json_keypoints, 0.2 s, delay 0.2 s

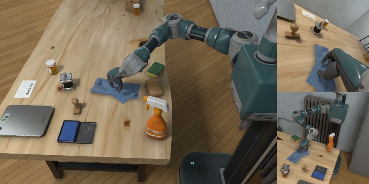R 584 -171 63, 1 0 -100, 78 -63 1, 15, tips 15 26 125, 15 68 126, 7 43 74, -10 40 66, -21 39 59. Camera 444 617 841, 3 -70 -71, -100 -4 0
{"arm": {"points": [582.7, -171.1, 183.4, 570.1, -160.3, 63.3, 597.0, -182.1, 63.5], "thumb": [15.5, 26.0, 124.6], "index": [15.4, 67.7, 125.7], "middle": [6.6, 43.5, 74.4], "ring": [-10.2, 40.1, 65.8], "little": [-21.1, 39.2, 59.3]}}

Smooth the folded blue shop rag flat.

{"arm": {"points": [564.7, -152.6, 181.7, 552.9, -140.3, 61.7, 577.4, -164.6, 61.8], "thumb": [15.5, 25.6, 124.8], "index": [15.3, 68.6, 125.9], "middle": [6.5, 43.5, 73.7], "ring": [-10.2, 40.0, 65.8], "little": [-20.7, 39.2, 59.3]}}
